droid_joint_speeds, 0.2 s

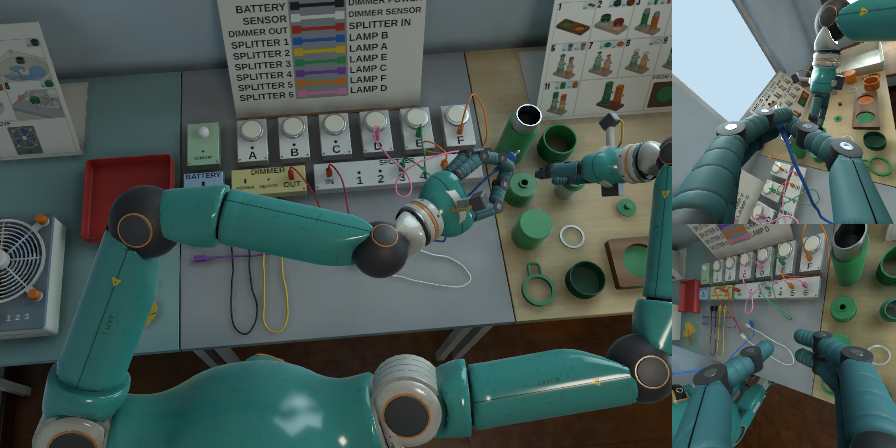R joints 147 120 -107 78 -52 92 -102, 438 -531 283, 34 48 -81, 16 -88 -45, 21, tips 0 -19 146, 12 18 147, -12 19 147. L joints 155 13 -76 85 -131 50 -38, 373 -390 454, 54 -81 -22, -77 -36 -53, 0, tips 0 9 145, 12 1 144, -12 -12 147. Torso joints 391. Base. Camera -19 -120 1270, 37 -3 -93, -8 -100 0

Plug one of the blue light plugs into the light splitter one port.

[0.00, 0.00, -0.01, 0.00, 0.00, -0.01, 0.00, 0.83, 0.000, 0.000, 0.000, 0.000, 0.000, 0.000, 0.000, 0.000, 0.000, -0.03, -0.04, 0.10, -0.05, 0.01, 0.05, -0.09, 1.00, 0.000, 0.004, 0.005, 0.000, -0.005, 0.000, 0.000, 0.000, 0.000, 0.002, 0.000, 0.000, 0.00]
